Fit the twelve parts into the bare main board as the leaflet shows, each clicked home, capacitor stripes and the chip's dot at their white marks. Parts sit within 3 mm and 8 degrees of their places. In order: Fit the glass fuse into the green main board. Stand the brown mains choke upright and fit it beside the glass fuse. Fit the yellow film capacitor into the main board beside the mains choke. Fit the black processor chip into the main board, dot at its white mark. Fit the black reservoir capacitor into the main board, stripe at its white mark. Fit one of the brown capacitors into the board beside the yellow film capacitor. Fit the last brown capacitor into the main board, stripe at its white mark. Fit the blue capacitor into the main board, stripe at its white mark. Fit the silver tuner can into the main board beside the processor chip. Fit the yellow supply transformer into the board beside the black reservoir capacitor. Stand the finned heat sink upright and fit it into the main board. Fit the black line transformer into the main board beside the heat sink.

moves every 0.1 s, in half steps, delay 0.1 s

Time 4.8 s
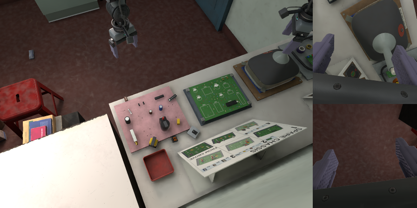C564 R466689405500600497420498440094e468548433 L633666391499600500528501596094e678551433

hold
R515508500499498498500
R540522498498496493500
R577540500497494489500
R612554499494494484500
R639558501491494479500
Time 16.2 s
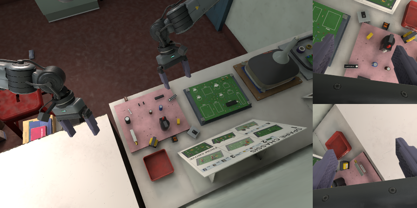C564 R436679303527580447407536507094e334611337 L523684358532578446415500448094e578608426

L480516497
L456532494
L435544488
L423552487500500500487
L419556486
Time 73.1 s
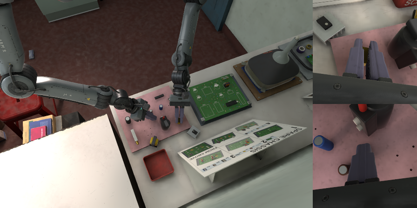C564 R498739341565575489483501402000e387648341 L527737334497559419400501505011e543646446

L495498496523500500500
L495498496523500498500
L495498495523500500500
L495500495523500500500
L496500493523500500500
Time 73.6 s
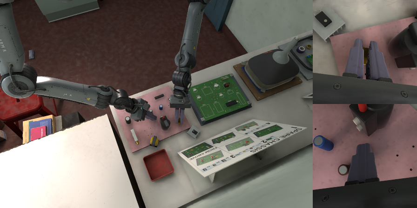C564 R498739341565575489483501402000e387648341 L527737334497574432400500505011e547644442

L494500492523500500500
L494500490523500498500
L494500490521500499500
L494500490513500499500
hold
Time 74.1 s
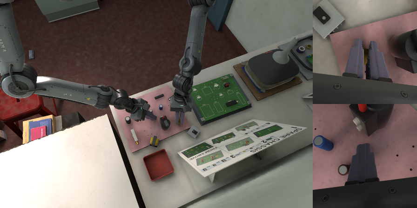C564 R498739341565575489483501402000e387648341 L527737334498587451400500505011e548643435

L494498492491500502500
L494498492483500502500
L493498494479500501500
L493498494479500502500
L495498496481500503500
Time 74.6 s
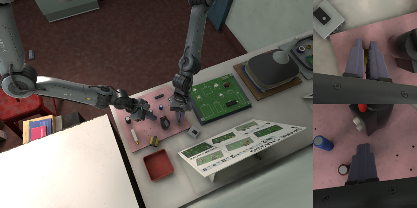C564 R498739341565575489482501402000e387648341 L527737334498583445400500505011e548643437

L495496496481500501500
L495496496487500503500
L495494496
L495494496498500501500
hold
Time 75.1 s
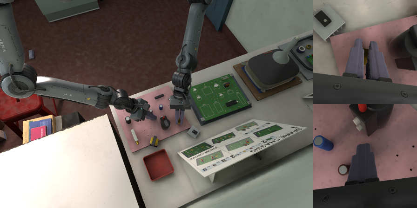C564 R498739341565575489483501402000e387648341 L527737334497577436400500505011e548643441

hold
L494496498487500503500
L494498500477500502500
L494498500481502503500
L494500500491500502500
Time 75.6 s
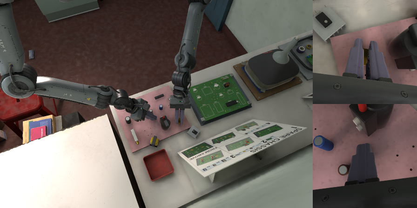C564 R498739341565575489483501402000e387648341 L527737334497571429400501505011e547644443

L496500501496500501500
L496500501496500501500
hold
L494500500498500499500
hold
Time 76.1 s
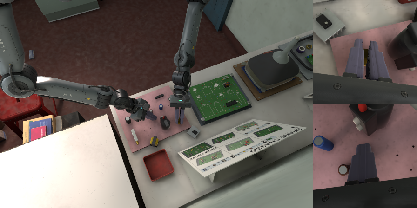C564 R498739341565575489483501402000e387648341 L527736334497567426400500504011e546644444

L495500503495500503500
hold
L493500502495502503500
hold
L495502503498500499500
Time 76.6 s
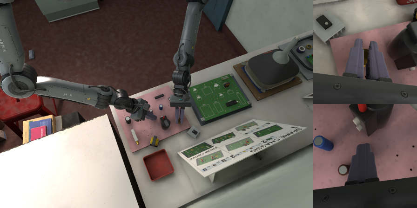C564 R498739341565575489483501402000e387648341 L527736334496564423400500505011e545645444

L495502503498500501500
L495502503498500499500
hold
L495502503498500501500
L495502503498500501500
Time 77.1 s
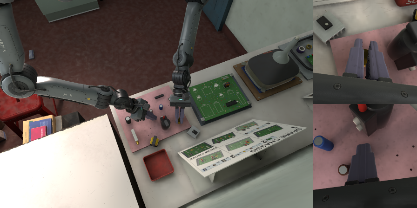C564 R498739341565575489483501402000e387648341 L527736334496562422400500505011e545645445

L495502503498500501500
L495502503498500501500
L495502503498502501500
L495502503498502501500
L495502503498500501500
